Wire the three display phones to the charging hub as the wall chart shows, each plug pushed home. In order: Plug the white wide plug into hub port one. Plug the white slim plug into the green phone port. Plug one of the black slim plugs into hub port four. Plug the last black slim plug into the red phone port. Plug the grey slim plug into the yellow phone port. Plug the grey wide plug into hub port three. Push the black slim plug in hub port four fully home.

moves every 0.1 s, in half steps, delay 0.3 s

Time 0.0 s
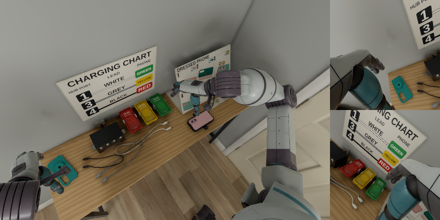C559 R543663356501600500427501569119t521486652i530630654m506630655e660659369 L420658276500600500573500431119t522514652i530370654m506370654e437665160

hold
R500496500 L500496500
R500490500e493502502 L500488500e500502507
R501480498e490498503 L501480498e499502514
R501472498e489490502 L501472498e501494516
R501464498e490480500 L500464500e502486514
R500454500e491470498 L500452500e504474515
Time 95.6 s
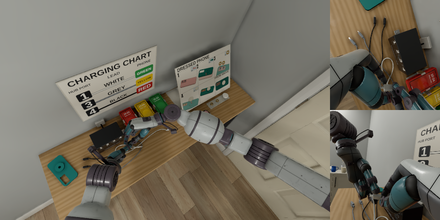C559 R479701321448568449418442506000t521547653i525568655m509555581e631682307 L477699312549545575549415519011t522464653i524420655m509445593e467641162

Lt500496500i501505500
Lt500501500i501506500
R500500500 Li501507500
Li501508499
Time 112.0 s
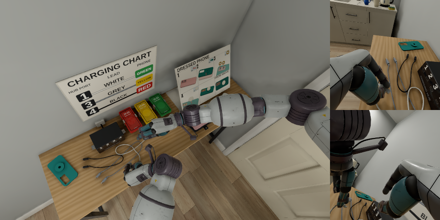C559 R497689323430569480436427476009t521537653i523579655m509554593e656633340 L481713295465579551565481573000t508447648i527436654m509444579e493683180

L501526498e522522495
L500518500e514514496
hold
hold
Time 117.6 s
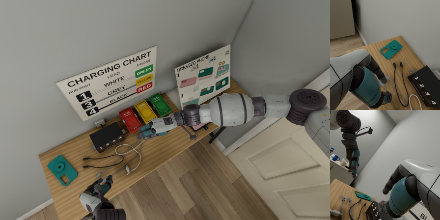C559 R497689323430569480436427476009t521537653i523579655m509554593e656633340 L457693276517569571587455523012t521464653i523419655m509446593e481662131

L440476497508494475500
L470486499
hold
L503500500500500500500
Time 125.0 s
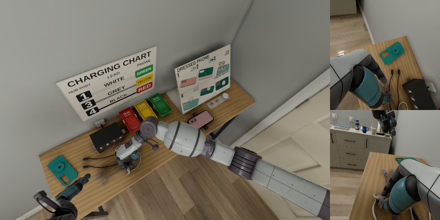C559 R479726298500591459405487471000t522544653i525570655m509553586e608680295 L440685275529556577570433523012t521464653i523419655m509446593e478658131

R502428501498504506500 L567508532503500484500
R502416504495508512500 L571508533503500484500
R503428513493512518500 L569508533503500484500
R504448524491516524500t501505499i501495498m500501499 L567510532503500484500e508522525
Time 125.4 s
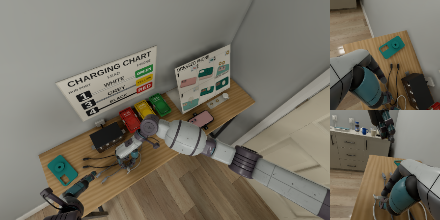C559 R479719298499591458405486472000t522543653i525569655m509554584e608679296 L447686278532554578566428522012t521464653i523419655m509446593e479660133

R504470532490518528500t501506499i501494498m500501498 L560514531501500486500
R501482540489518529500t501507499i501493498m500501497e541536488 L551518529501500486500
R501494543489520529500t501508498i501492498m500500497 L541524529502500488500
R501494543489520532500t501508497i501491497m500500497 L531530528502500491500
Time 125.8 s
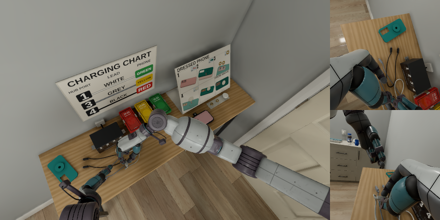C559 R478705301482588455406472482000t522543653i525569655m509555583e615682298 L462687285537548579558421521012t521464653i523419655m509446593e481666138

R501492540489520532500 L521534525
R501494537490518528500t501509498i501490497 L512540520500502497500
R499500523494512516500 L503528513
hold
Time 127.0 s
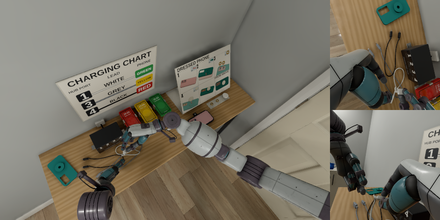C559 R477701314447571454419442505000t522544653i525569656m509555581e625695289 L471697294541544580551416520012t521464653i523419655m509446593e485674146

L515512541510486510500
L516518531505492507500e515520526
L513514521
L507508511
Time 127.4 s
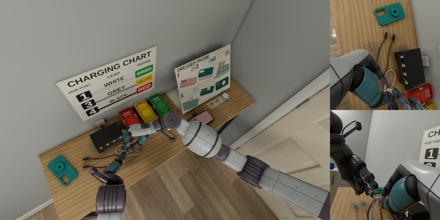C559 R477701314447571454419442505000t522544653i525569656m509554583e625695289 L472698303526541587557420521012t521464653i523419655m509446593e489679150

hold
hold
hold
hold
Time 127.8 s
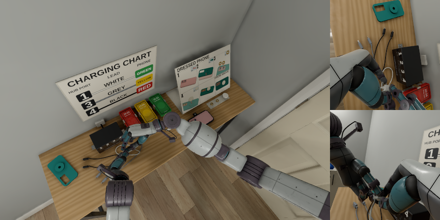C559 R477701314447571454419442505000t522544653i525569656m509554583e625695289 L473701306523541588558421521012t521464653i523419655m509446593e491683154

L502502501499500504500
L503504503499502507500t500498500i500501500
Lt500495500i500504500
L503500500499502502500
L501500498t500496500i500504500
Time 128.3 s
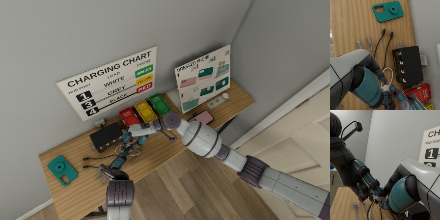C559 R477701314447571454419442505000t522544653i525569656m509554583e625695289 L474701307522542588559422522012t521464653i523419655m509446593e491683154

Lt500496500i500504500
Lt500496500i500504500
Lt500495500i501505500
Lt500497499i500503499
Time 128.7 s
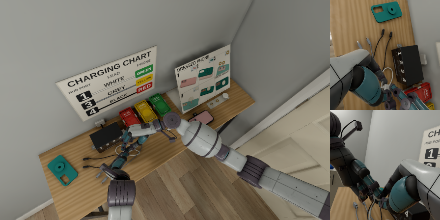C559 R477701314447571454419442505000t522544653i525569656m509554583e625695289 L474701307523542588561423521005t521459653i523423655m509446593e491683154

Lt501491498i502509498m500500497
Lt501486496i502513496m500501496
Li502513496
Li502513496m500500496
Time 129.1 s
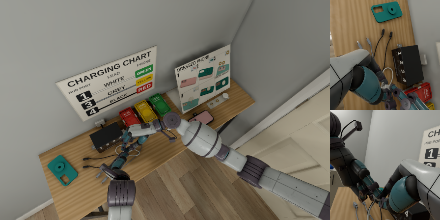C559 R477701314447571454419442505000t522544653i525569656m509554583e625695289 L474701307523542588561423521002t521458654i524425655m509446593e491683154

Lm500500496
Lm500500496
Lm500500496
Rt500503499i500496499m500500501
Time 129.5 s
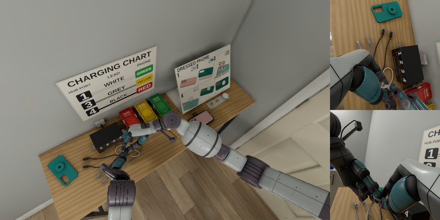C559 R477701314447571454419442505000t522544653i525569656m509554583e625695289 L474701307523542588561423521001t521457654i524426655m509446588e491683154

Rt500501500i500499500 Lm500500496
Rt500499500i500501500m500500499
Rm500500499 Lm500499497
Rt500499500i500501500
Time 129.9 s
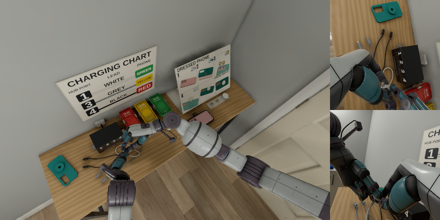C559 R477701314447571454419442505000t522543653i524569656m509554583e625695289 L474701307523542588561423521001t521457654i524426655m509446584e491683154

Ri500501500
Rt501497500i500503500 Lm500499499
Rt500494500i499508500m500500503
Rt500494499i499508499m500500507
Rt499497500i499505499m500500507
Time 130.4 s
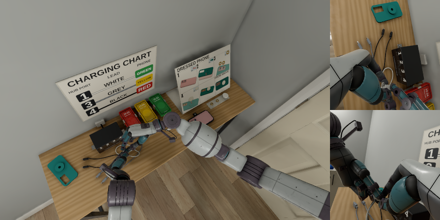C559 R477701314447571454419442505001t522542654i524571656m509554582e625695289 L474701307523542588561423521001t521457654i524426655m509445580e491683154

Rt499500500m500500506
Rt500502500
R502498501m500500503
R514484511t500501500
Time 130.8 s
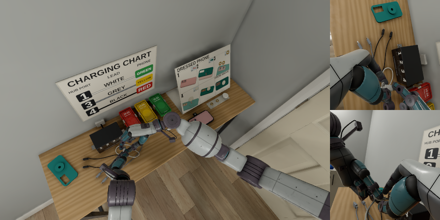C559 R477701314447571454419442505010t522536653i523578655m509554589e625695289 L474701307523542588561423521002t521457654i524426655m509444579e491683154

R526468524501502498500e529488534 L497500500500498503500
R535464529499504494500t500499500e547482549 L491502495497492513500
R541474529496508492500e552486543 L484506492492488522500
R548490527495514488500 L479510488490484528500
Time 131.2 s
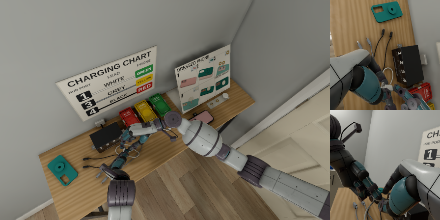C559 R479699315447571454419442505008t521538653i523579655m509554593e625695290 L474701306523542588561423521002t521457654i524426655m509444579e491683154

R549500525494520482500 L476508488490482531500
R552508525492524478500 L476510488490482531500
R555510525492526478500 L473508488490482531500
R555512525492526478500 L473508488489482532500e503504518
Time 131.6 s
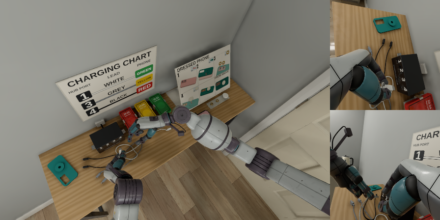C559 R488695321449574456415449513009t521537653i523579655m509554593e636692298 L469703305507549587570435531002t521457654i524426655m509444579e492683155

R555514525492528478500 L475508490489482532500
R555512525492528481500 L475510490489480529500e520522527
R555512525492530481500 L475514490489480529500e534536531
R555514525492530481500 L477518494489480529500e532532534
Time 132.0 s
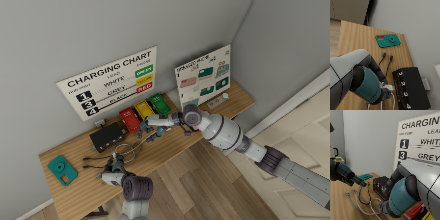C559 R500697326453580461412465533009t521537653i523579655m509554593e649693301 L463705302485555582578455544002t521457654i524426655m509444579e493685157

R555510525494530482500 L477520502489482529500
R555514522496530483500 L478530511487482528500
R553516523496532483500 L480538515488482527500
R555516525496534483500 L487532515492486519500
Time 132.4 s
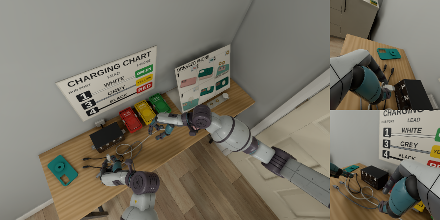C559 R512700332456584467418479553009t521537653i523579655m509554593e659695301 L457708300463556574578475557002t521457654i524426655m509444579e498690163

R555516525497534485500 L493522512495492512500e523516529
R555520522499532486500 L496508505499496507500
R555524522497532487500 L500504500
R555526522497534487500
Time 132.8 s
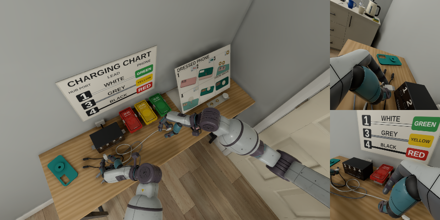C559 R524703337459587473431490572009t521537653i523579655m509554593e666697298 L453714302448554566575492566002t521457654i524426655m509444579e501693172

R555528525499534486500
R555534522500534487500
R550534521499532489500
R531522513501520493500
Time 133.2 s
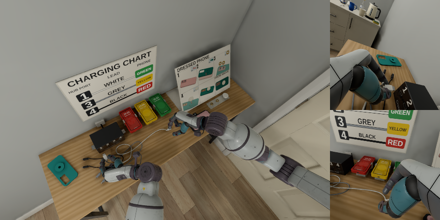C559 R536708342461590482451496587009t521537653i523579655m509554593e671701293 L452715302446553565574493567002t521457654i524426655m509444579e504694173

R510508503501508496500
hold
hold
hold
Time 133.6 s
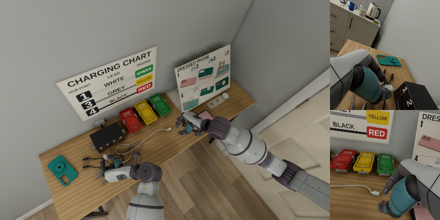C559 R544713346463592488467499595009t521537653i523579655m509554593e674704288 L452715303446553565574493567002t521457654i524426655m509444579e504694173

hold
L494506511501500498500t502484495i502515495
L487512523503500497500t502483495i502516495
L484514528504498495500
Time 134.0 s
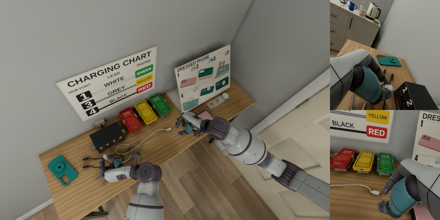C559 R544714346464593489468499595009t521537653i523579655m509554593e674704288 L452715303446553565574493567002t521457654i524426655m509444579e504694173

L487514528
L493508518503500497500
hold
hold
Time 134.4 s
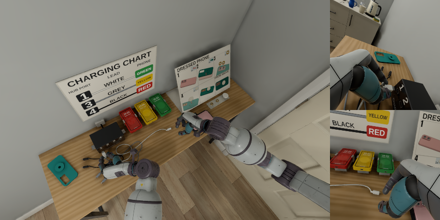C559 R544714346464593489468499595009t521537653i523579655m509554593e674704288 L450717307446553566573490567001t521457654i524426655m509444579e505694177

hold
hold
hold
L499500502497500500500
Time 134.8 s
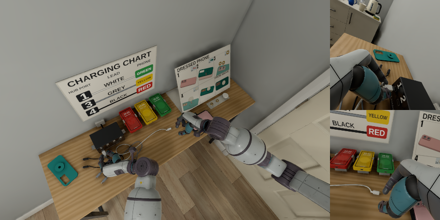C559 R544714346464593489468499595009t521537653i523579655m509554593e674704288 L449718308447553566573489567001t521457654i524426655m509444579e505695179

L497500503497502500500
L496500505
L495500506
L494500508
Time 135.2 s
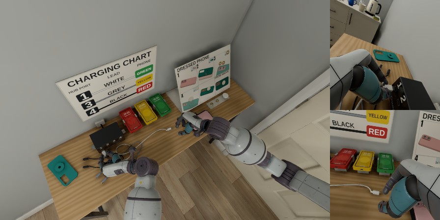C559 R544714346464593488468499595009t521537653i523579655m509554593e674704288 L449718309447553566573490567001t521457654i524426655m509444579e505695179

L495500509
hold
hold
hold
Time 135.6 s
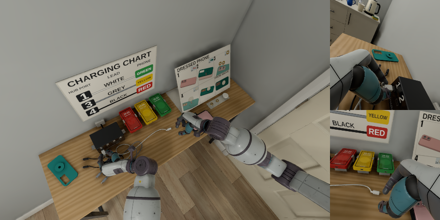C559 R544714346464593489468499595009t521537653i523579655m509554593e674704288 L448718310447554566574490567001t520457653i524426655m509444579e505694180

hold
L496500507
L494500511
hold
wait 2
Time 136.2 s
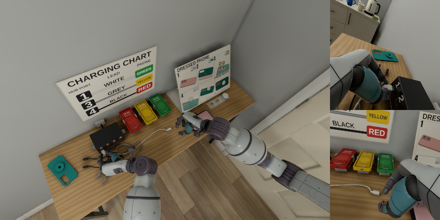C559 R544713346464593489468499595009t521537653i523579655m509554593e674704288 L448718310447554566574490567001t520456653i524426655m509444579e505694180

hold
R500502503
hold
hold
hold
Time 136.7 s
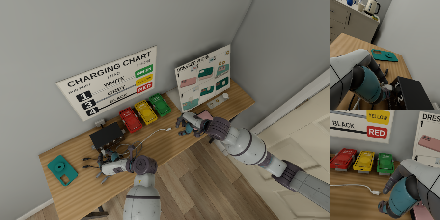C559 R544713346464593489468499595009t521537653i523579655m509554593e674704288 L448718310447554566574490567001t520456653i524426655m509444579e505694181

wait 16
L494500511e494494508
L493500512
L493500512
hold
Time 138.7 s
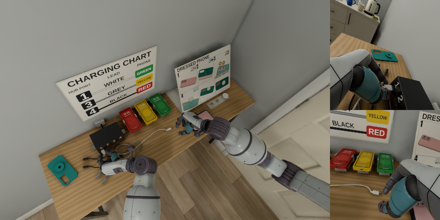C559 R544713346464593489468499595009t521537653i523579655m509554593e674704288 L448718310447554566574490567001t520456653i524426655m509444579e505694181

hold
L495504512503496497500
L497504513504492495500
L496502515504492495500
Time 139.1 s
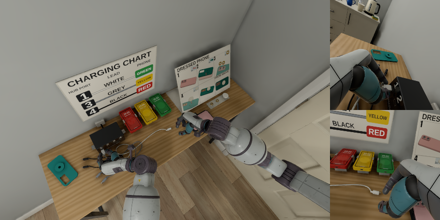C559 R545713346464593489468499595009t521537653i523579655m509554593e674704288 L447718311447554566574490567000t519456653i524426655m509444579e504694181

L493502515
hold
hold
hold
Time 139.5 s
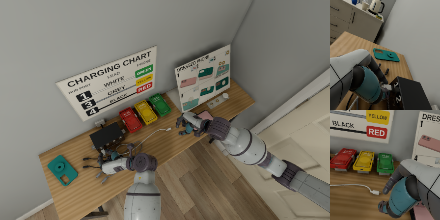C559 R545713346464593489468499595009t521537653i523579655m509554593e674704288 L448718311446554565570486570000t518455653i524425655m509444579e506694184

hold
hold
L495500509498502499500
L494500511
hold
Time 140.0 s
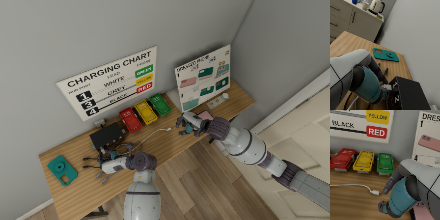C559 R544713346464593489468499595009t521537653i523579655m509554593e674704288 L447718312446554565570486570000t518455653i524425655m509444579e506694184

L498504506500500500500
L499504504
L499502504
L499502504
hold
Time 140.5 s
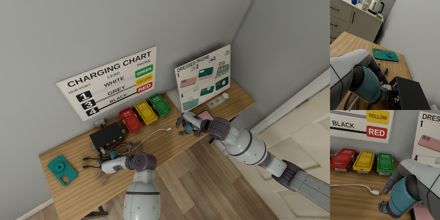C559 R545713346464593489468499595009t521537653i523579655m509554593e674704288 L447717312446555564570487570000t518455653i524425655m509444579e506694184

hold
R479514513500502500500
R460528527500504500500
R453536529500504500500
R460536527500504500500
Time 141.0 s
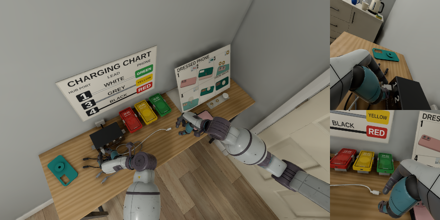C559 R544714346464593489468499595009t521537653i523579655m509554593e674704288 L447717312446555564570487570000t518455653i524425655m509444579e506694184

R473532520500504500500
R485530511
R495532503e502502494
R499530502e507502495
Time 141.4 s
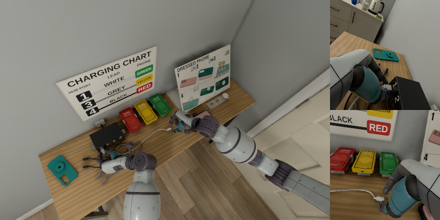C559 R535721352464593489470500595009t521537653i523579655m509554593e665704288 L447718312446555564570487570000t518455653i524425655m509444579e506694184

R500518503
R500510500
hold
Rt499500500
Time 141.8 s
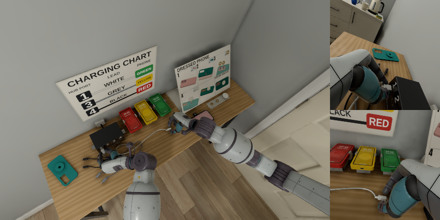C559 R534726353464593490471499596009t522537653i523579655m509554593e664704287 L447717312446555564570487570000t518455653i524425655m509444579e506694184

R499508502
R499506502
R500504503t499500500i500498500
R500502503t499504500i500495500
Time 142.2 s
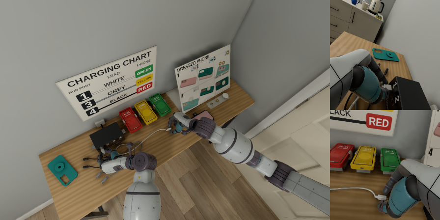C559 R535726353464593489471500596008t522538653i523579655m509554593e664704287 L447717312446555564570487570000t519455653i524425655m509444579e506694184

Ri501495500
Ri501495500
Rt499504500i500495500
Rt499504500i500495500
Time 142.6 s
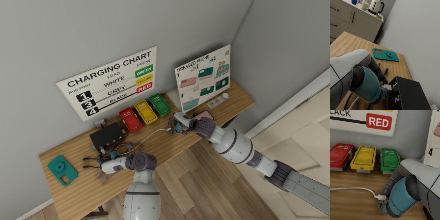C559 R535726353464593489471500596007t522538653i523577655m509554593e664705287 L447718312446555564570487570000t519455653i524425655m509444579e506694184

Rt499504500i500495500
Rt500505500i501494500
Rt500502499i501497499
Rt500506498i501494497m500500498
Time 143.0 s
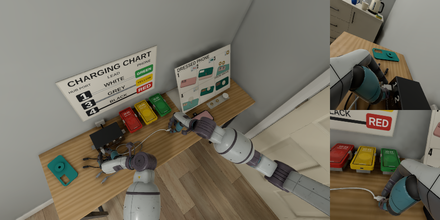C559 R535726353464593489471499596000t522542653i524571655m509554593e664705287 L447718312446555564570487570000t519455653i524425655m509444579e506694184

Rt500509497i501491496m500499496
Rt500510497i501492496
Rt501512497i502490497m500500496
Rt501511497m500500496
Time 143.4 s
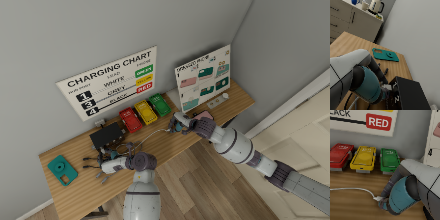C559 R535726353464593490471499596000t522542653i525568656m509554593e664705287 L447717312446555564570487570000t519455653i524425655m509444579e506694184

Rt500509497i501491497m500500496
Rt500508498m500500496
Rt500507498i501493497m500500496
Rt500505499i501495499
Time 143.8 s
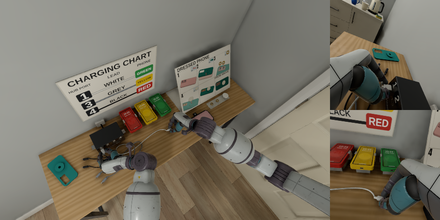C559 R535726353464593490471499596000t522544653i525568655m509554586e665705287 L447717312446555564570487570000t519455653i524425655m509444579e506694184

Rm500501498 Lt504490497i502513496m500500502
Rm500501500 L500502503t503499499i501504498m500501504
Rt500506499i501493498 Lt503505500i500498499m500501512
Rt500507498i501492497 Lt503506500i500497499m500501507
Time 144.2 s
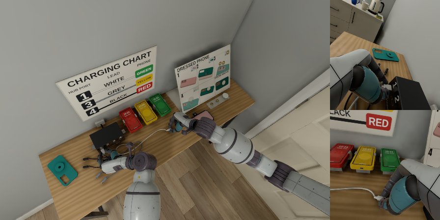C559 R535726353464593490471499596000t522544653i525569656m509554582e664705287 L447717312446555564570487570000t519455653i524425655m509444579e506694184

Rt501508498i501491497m500501499 L500502503t502506501
R500500500t501509497m500501498 L503500500t501503500m500500503
R500480500502498501500t501510497i502490497m500501497 L505482494i499500500
R499456502500494503500t501509498i502491497 L510464485t500502500i499497500e489494485
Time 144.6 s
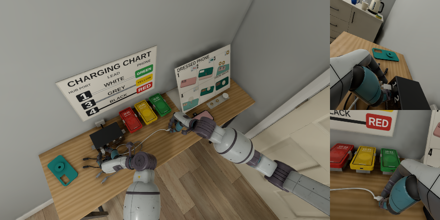C559 R535726353464593490471499596000t522543653i525568655m509555582e665705287 L447718312447555565570487570006t521460653i524422655m509445589e506694184

R500430503499484504500t501506499i501494498m500500499 L526446472501502498500t500503500i499497500m500500502e486492473
R502424501501474506500t500505499i500495498m500499502 L544444466502504494500i499497500e490498465
R500430500501466508500t501506498i500494498m500499503 L562454481507508485500i500499500e500506472
R497446497500462510500i501493498 L574468504512514479500e510512482
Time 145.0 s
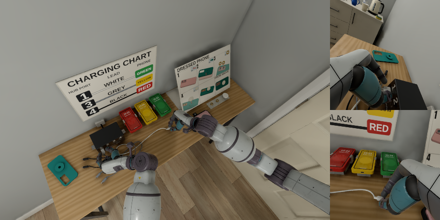C559 R534720353463592489468499595000t522544653i525568655m509556579e665704289 L449712310447554565571486570010t522463653i523420655m509446591e505694183

R494464501500462513500t501507498i501492498m500501500 L580476517514518473500i500501500e515514489
R490482500501462514500t501508498i501491497m500501498 L582480521514518470500e518516494
R488492495503464515500t502509498i502490497 L582478521514518470500e518516497
R490492497503464515500t502511497i502490496m500500498 L583476519514518470500e520516498
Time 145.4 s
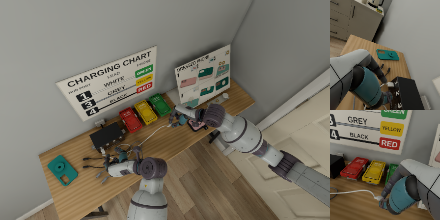C559 R534706352461590480446495584000t522544653i524569655m509555582e669697297 L463704308458555572573474563013t522465653i523418655m509446593e505694177

R491494495504464517500 L583478519514518470500e521516499
R491494495504464517500 L583478519514518470500e524516502
R489494494505466519500 L582480521514518470500e525516505
R488494495505466519500 L582480521514518470500e526518506
